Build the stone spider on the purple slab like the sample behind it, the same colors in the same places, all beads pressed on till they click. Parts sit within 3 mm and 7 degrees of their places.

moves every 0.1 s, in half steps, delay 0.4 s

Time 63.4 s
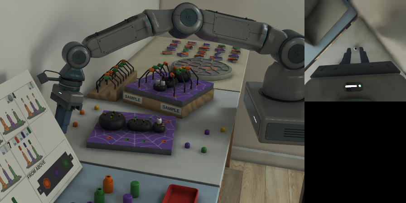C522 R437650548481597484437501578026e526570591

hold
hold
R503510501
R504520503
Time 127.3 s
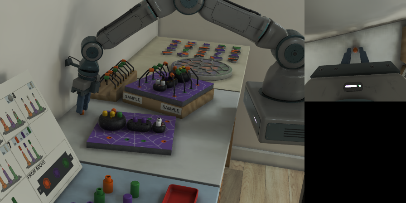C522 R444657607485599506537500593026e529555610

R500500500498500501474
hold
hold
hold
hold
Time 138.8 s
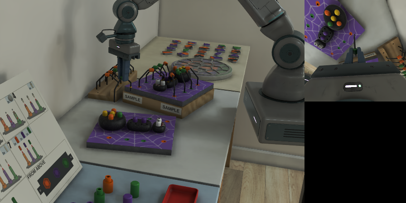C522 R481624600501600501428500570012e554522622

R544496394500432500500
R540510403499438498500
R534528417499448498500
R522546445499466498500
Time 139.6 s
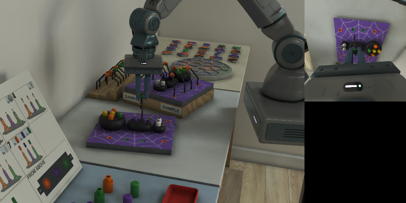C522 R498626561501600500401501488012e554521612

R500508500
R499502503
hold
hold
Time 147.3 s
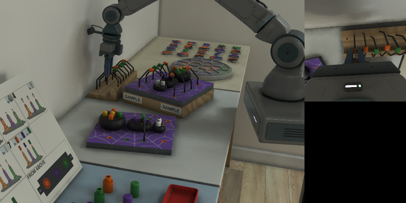C522 R462637655492600501523500597012e544539638

R543486408500432500500
R546488404500430500500
R546490402499430498500
R546490402499430498500
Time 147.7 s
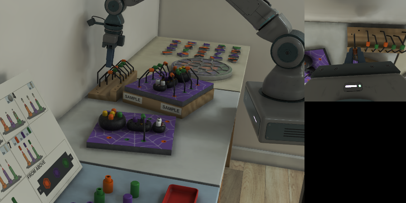C522 R464627649492600500508500600012e548532637

R547488403500428500500
R546488404500428500500
R547488403500430500500
R546490404499430498500
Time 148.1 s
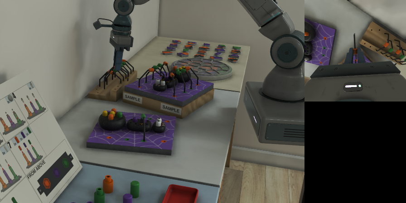C522 R473625631492600496461500592012e555524634

R546490404500430500500
R546490404500430500500
R547490403500430500500e504494491
R547488403499428498500
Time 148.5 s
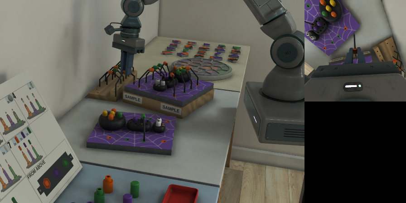C522 R483623611495600493422500563012e560519631

R547488406499428498500
R546490404500430500500
R547494403500430500500
R547504406500432500500
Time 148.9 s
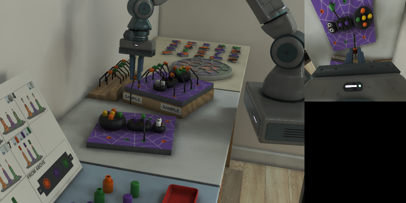C522 R492621592499600492402500518012e562517628

R542526418499438498500
R533548432497450499500
R522560456498468501500
R511560478500484500500
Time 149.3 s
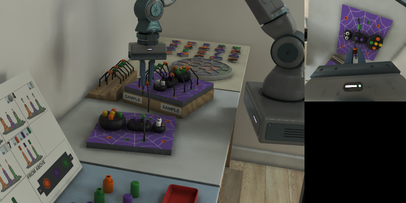C522 R502619573503600492405500469012e561517624

R503544494500494500500
R499530498
R501514502
R501508502
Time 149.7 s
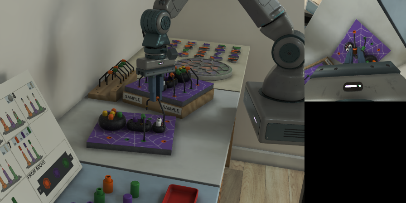C522 R508626560506600493422500438012e554521620

hold
hold
hold
R500504500
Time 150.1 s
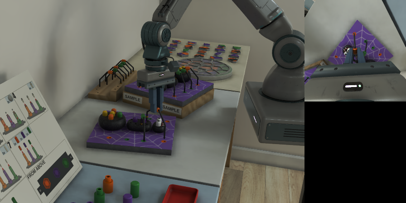C522 R509633559507600493423501436012e551525619

R500510500
R500512500
R501512502
R501512502
R502514499
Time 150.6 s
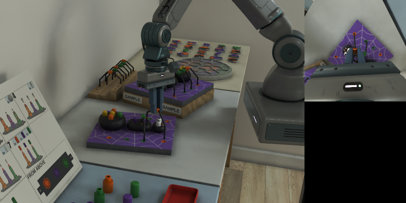C522 R509634559506600493423500436012e550525619

R499518498
R499518498
R500514500
hold
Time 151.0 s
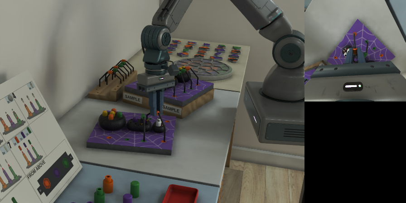C522 R509637559507600493423501436012e549526619

hold
hold
R500502500500500500510
R500502500500500500507
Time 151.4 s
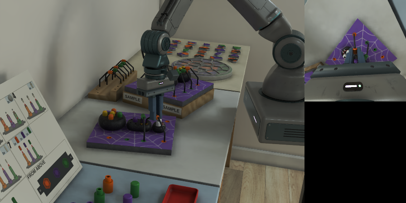C522 R509640559506600493423501436012e548527618

R500502500
hold
hold
hold
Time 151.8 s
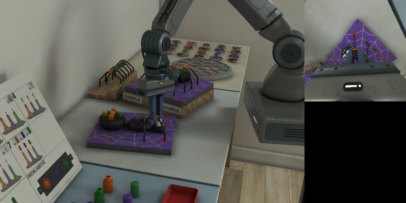C522 R509640559506600493423500436023e548527618

R500484500
R499468503500502500500
R493452516500510500500
R484450534500522500500
R474464560500542500500
R466480583500556500505
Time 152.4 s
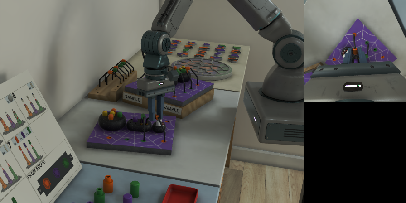C522 R509639559506600493423500436019e548527618

R460492597500566500500
R457496601500568500500
R456496602500570500500
R456496602500570500500
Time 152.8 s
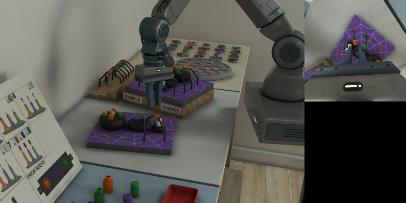C522 R506630565505600492415500448019e554522621

R456496602500570500500e508500527
R458496603500568500500e505504527
R458496603502568499500
R458498603502568499500
